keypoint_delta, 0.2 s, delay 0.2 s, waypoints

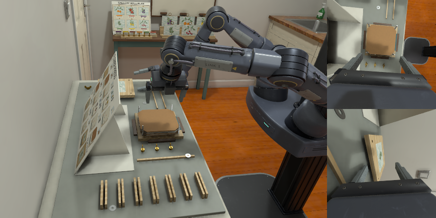R -90 588 1187, -96 21 -17, -21 -98 -2, 80. L 35 460 799, -6 93 37, 99 0 17, 110. Base. Camera 656, 4 53 85, 100 -7 0

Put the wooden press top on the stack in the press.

R497504500496493501503492499 L501500500498501500498500499 B499500500
